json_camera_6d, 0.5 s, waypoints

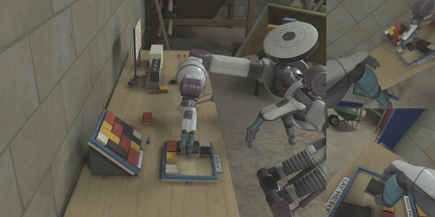R 110 163 1556, 0 90 44, -24 42 -87, 43, tips 21 26 153, 30 88 154, 6 89 154. L 360 107 1228, 0 90 43, 100 -1 1, 119, tips 21 14 152, 30 -130 154, 6 -130 154. Base. Camera 914, 0 -90 -43
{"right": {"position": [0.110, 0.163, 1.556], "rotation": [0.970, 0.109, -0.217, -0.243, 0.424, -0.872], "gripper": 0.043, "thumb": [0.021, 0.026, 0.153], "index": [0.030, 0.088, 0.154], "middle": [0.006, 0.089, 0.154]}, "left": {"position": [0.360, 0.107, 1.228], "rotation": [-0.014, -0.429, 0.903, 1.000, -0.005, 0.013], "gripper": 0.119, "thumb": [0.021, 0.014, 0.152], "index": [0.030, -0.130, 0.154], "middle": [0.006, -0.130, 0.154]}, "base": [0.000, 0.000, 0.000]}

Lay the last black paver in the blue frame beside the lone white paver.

{"right": {"position": [0.109, 0.203, 1.492], "rotation": [0.999, 0.024, -0.029, -0.037, 0.432, -0.901], "gripper": 0.028, "thumb": [0.022, 0.047, 0.148], "index": [0.030, 0.075, 0.151], "middle": [0.006, 0.082, 0.152]}, "left": {"position": [0.361, 0.106, 1.228], "rotation": [-0.014, -0.430, 0.903, 1.000, -0.004, 0.014], "gripper": 0.119, "thumb": [0.021, 0.014, 0.152], "index": [0.030, -0.130, 0.154], "middle": [0.006, -0.130, 0.154]}, "base": [0.000, 0.000, 0.000]}
